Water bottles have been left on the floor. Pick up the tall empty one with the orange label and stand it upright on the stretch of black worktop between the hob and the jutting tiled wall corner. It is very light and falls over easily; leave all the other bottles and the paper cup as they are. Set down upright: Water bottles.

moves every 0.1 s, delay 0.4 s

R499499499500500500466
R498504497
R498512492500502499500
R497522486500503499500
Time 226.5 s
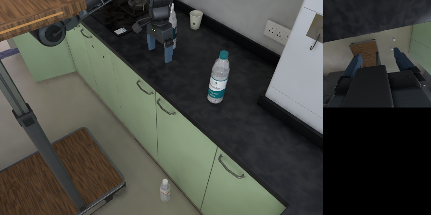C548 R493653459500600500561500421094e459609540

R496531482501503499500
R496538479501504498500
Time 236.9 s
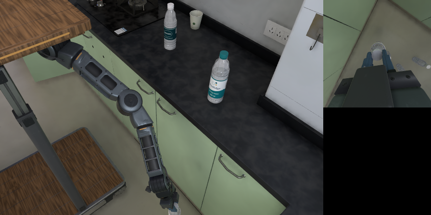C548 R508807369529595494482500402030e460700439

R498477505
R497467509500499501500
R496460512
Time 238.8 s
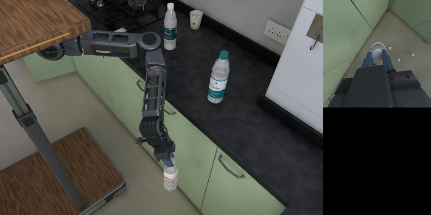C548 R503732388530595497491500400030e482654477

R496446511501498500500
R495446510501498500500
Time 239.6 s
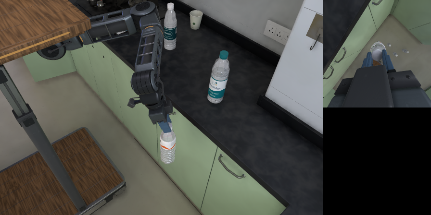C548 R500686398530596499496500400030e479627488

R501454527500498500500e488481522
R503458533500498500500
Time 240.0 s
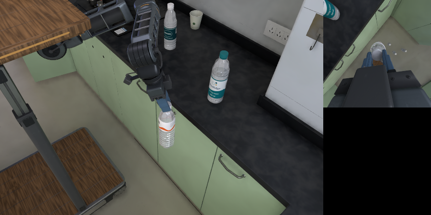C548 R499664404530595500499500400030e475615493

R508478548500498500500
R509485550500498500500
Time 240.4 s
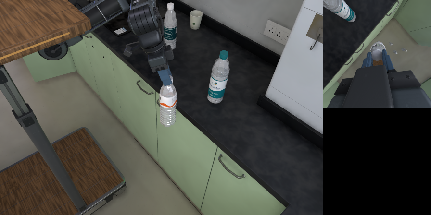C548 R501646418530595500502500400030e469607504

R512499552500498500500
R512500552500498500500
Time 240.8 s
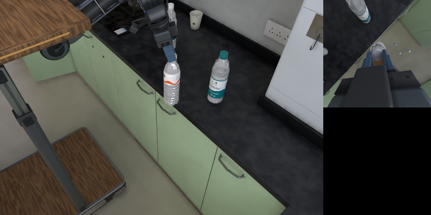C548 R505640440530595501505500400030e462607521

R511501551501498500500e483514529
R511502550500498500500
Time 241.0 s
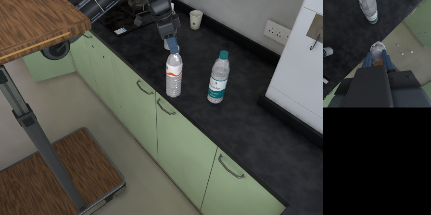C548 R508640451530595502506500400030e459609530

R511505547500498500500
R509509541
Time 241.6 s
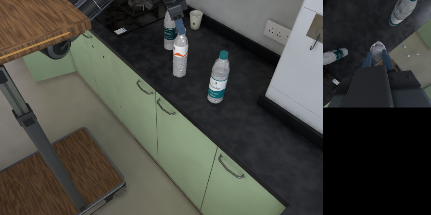C548 R515642484529596502510499401030e447617549

R500507501
hold
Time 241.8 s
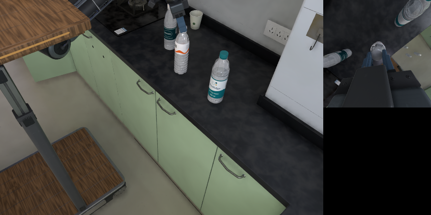C548 R517645492529596503510500401030e444620553

hold
R499498499
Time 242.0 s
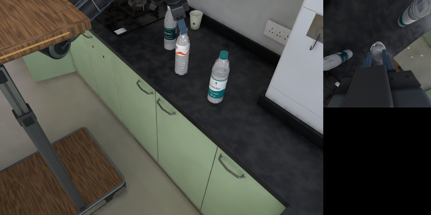C548 R518650495529596503511500401030e443623555

hold
hold
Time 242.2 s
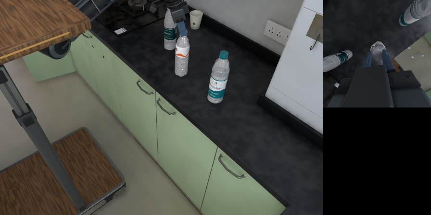C548 R518652495529596503511500401030e443624555

R499498498
R498498497
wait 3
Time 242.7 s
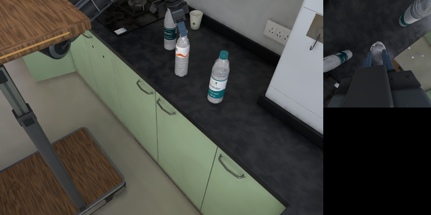C548 R518652495529596503511500401030e443624555

R499500500
R499502500
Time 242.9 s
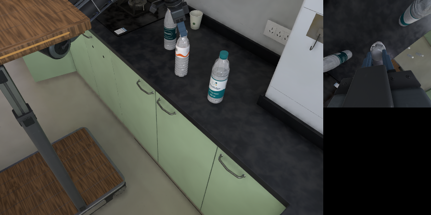C548 R518652495529596503511500401030e443624555

R500503499
R500503499
R499504499
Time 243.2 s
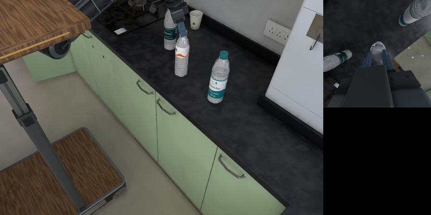C548 R518652495529596503511500401030e443624555

R499504500
R499504500
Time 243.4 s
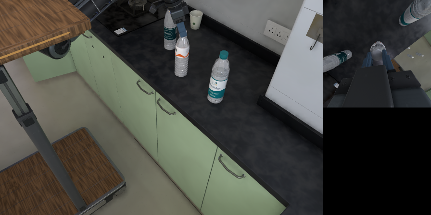C548 R518652495529596503511500401030e443624556

R499498499
hold
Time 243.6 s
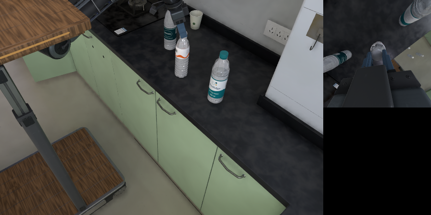C548 R518653495529596503511500401030e443625556

hold
hold
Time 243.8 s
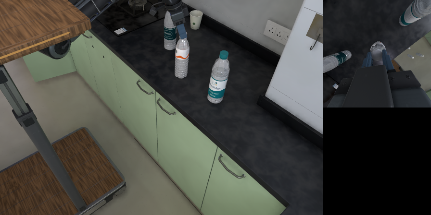C548 R518654495530595503510500401030e443625556

hold
hold
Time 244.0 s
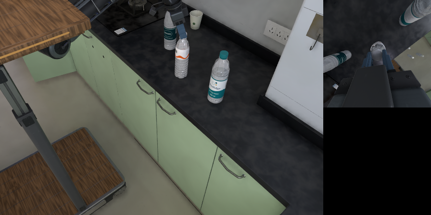C548 R518654495530595503511500401030e443625556

R499499500500500500540
hold
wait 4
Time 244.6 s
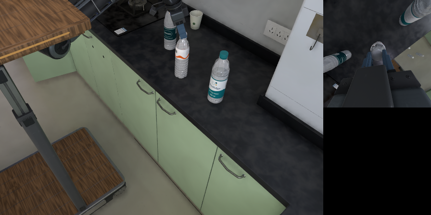C548 R518654495529596503511500401030e443625556

hold
hold
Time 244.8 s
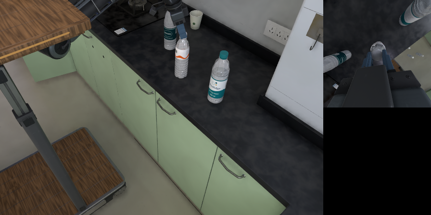C548 R518654495529596503511500401034e443625556

hold
hold
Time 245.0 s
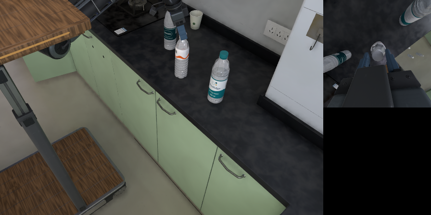C548 R518654495529596503511500401052e443625556

R498493499
R496482499
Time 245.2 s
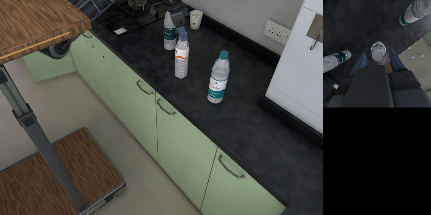C548 R518654495529596503511500401069e443625556

R490472498
R482466497
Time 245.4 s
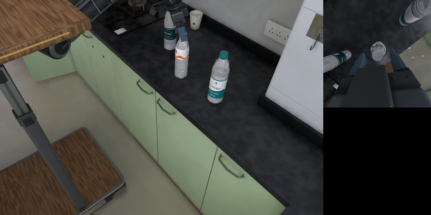C548 R518654495529596503511500401070e443625556

R471468496
R459475495
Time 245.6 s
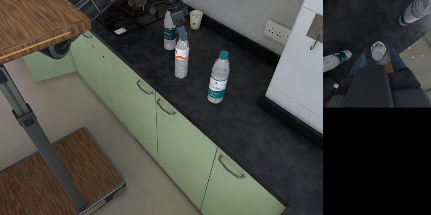C548 R517653495529596503511500401070e443625556

R455483495
R460488495
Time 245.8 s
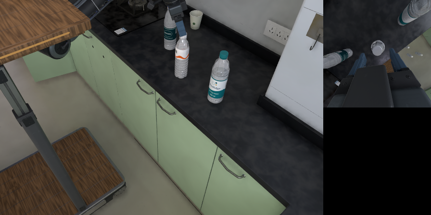C548 R515646494529596503511500401070e442621555

R471492496
R486495498
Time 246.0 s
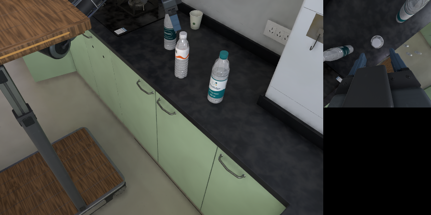C548 R508640493530595503511500401070e439617556

hold
hold
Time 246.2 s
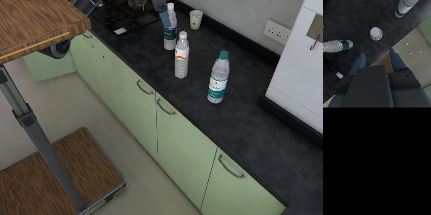C548 R498637492530595503511500401070e434615558

hold
hold
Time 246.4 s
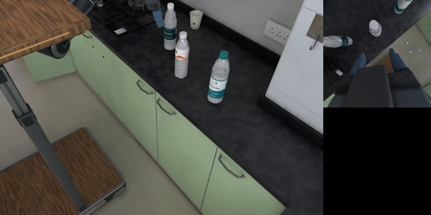C548 R493636492530595503511500401070e431613560

hold
R499499499
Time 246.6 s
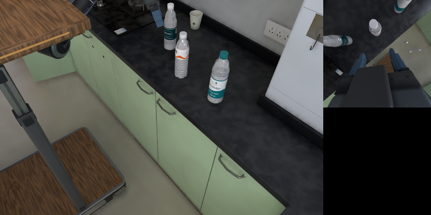C548 R493635492530595503511500401070e431613560

hold
hold
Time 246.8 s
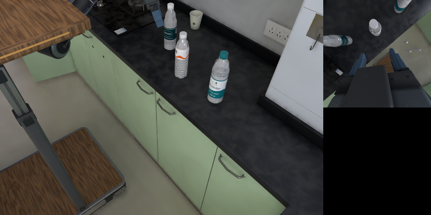C548 R493635492529596503511500401070e431613560

hold
hold
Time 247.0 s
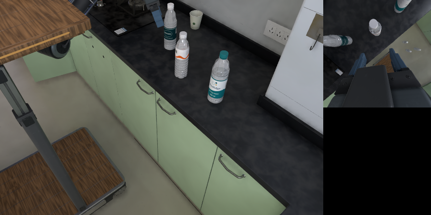C548 R493635492529596503511500401070e431613560

hold
hold
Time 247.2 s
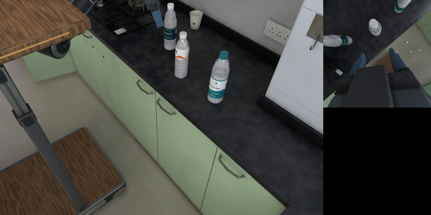C548 R493636492529596503511500401070e431613560

done
